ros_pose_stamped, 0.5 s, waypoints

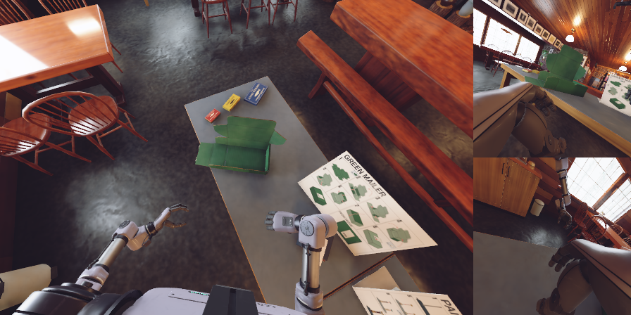R 213 -177 909, -4 -1 -100, -2 100 -1, 60, tips 15 9 124, 24 84 125, 5 84 125, -14 84 121, -36 85 109. L 194 269 829, 11 -88 -46, -98 -1 -22, 50, tips 15 -14 124, 23 -79 125, 5 -80 126, -14 -80 122, -35 -79 109. Base. Head 8 68. Camera 216 8 1682, 36 5 -93, 14 -99 0
right_pose: {position: {x: 0.2134, y: -0.1775, z: 0.9094}, orientation: {x: 0.009, y: -1.000, z: 0.005, w: 0.022}}
right_gripper: {position: 0.0601}
right_thumb: {thumb_x: 0.0148, thumb_y: 0.0090, thumb_z: 0.1244}
right_index: {index_x: 0.0239, index_y: 0.0843, index_z: 0.1254}
right_middle: {middle_x: 0.0050, middle_y: 0.0839, middle_z: 0.1253}
right_ring: {ring_x: -0.0141, ring_y: 0.0845, ring_z: 0.1213}
right_little: {little_x: -0.0360, little_y: 0.0850, little_z: 0.1092}
left_pose: {position: {x: 0.1938, y: 0.2691, z: 0.8286}, orientation: {x: 0.567, y: -0.640, z: 0.428, w: 0.291}}
left_gripper: {position: 0.0500}
left_thumb: {thumb_x: 0.0148, thumb_y: -0.0144, thumb_z: 0.1242}
left_index: {index_x: 0.0234, index_y: -0.0793, index_z: 0.1254}
left_middle: {middle_x: 0.0050, middle_y: -0.0796, middle_z: 0.1255}
left_ring: {ring_x: -0.0137, ring_y: -0.0797, ring_z: 0.1216}
left_little: {little_x: -0.0349, little_y: -0.0795, little_z: 0.1094}
base: {forward: 0.0000, left: 0.0000, turn_left: 0.000}
head: {pan: 0.140, tilt: 1.194}

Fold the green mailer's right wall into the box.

right_pose: {position: {x: 0.2134, y: -0.1773, z: 0.8479}, orientation: {x: 0.009, y: -1.000, z: 0.005, w: 0.022}}
right_gripper: {position: 0.0602}
right_thumb: {thumb_x: 0.0148, thumb_y: 0.0091, thumb_z: 0.1244}
right_index: {index_x: 0.0239, index_y: 0.0845, index_z: 0.1254}
right_middle: {middle_x: 0.0050, middle_y: 0.0845, middle_z: 0.1253}
right_ring: {ring_x: -0.0141, ring_y: 0.0847, ring_z: 0.1213}
right_little: {little_x: -0.0358, little_y: 0.0850, little_z: 0.1092}
left_pose: {position: {x: 0.1940, y: 0.2695, z: 0.7670}, orientation: {x: 0.567, y: -0.640, z: 0.428, w: 0.291}}
left_gripper: {position: 0.0498}
left_thumb: {thumb_x: 0.0154, thumb_y: -0.0142, thumb_z: 0.1242}
left_index: {index_x: 0.0235, index_y: -0.0791, index_z: 0.1254}
left_middle: {middle_x: 0.0050, middle_y: -0.0798, middle_z: 0.1247}
left_ring: {ring_x: -0.0137, ring_y: -0.0802, ring_z: 0.1212}
left_little: {little_x: -0.0348, little_y: -0.0796, little_z: 0.1094}
base: {forward: 0.0003, left: 0.0000, turn_left: 0.000}
head: {pan: 0.137, tilt: 1.194}
